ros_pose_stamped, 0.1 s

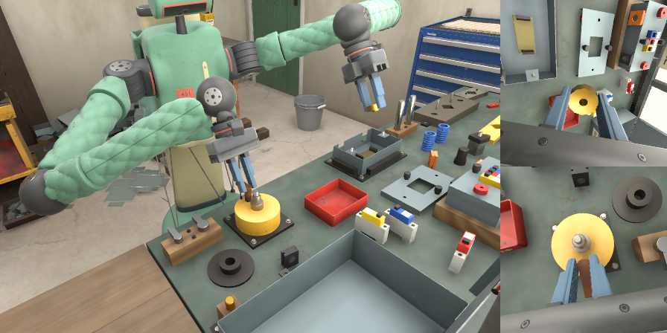R 795 -64 92, 45 9 -89, 21 -98 0, 17. L 774 299 200, 51 5 -86, 86 4 51, 35. Base. Camera 1376 -282 539, -78 31 -54, 40 91 -6
right_pose: {position: {x: 0.7946, y: -0.0643, z: 0.0923}, orientation: {x: -0.966, y: -0.101, z: -0.237, w: 0.023}}
right_gripper: {position: 0.0169}
left_pose: {position: {x: 0.7738, y: 0.2992, z: 0.2002}, orientation: {x: 0.662, y: 0.701, z: 0.200, w: 0.176}}
left_gripper: {position: 0.0346}
base: {forward: 0.0000, left: 0.0000, turn_left: 0.000}

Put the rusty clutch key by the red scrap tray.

right_pose: {position: {x: 0.7948, y: -0.0598, z: 0.1291}, orientation: {x: -0.965, y: -0.101, z: -0.240, w: 0.025}}
right_gripper: {position: 0.0004}
left_pose: {position: {x: 0.7728, y: 0.2993, z: 0.2011}, orientation: {x: 0.662, y: 0.700, z: 0.200, w: 0.176}}
left_gripper: {position: 0.0248}
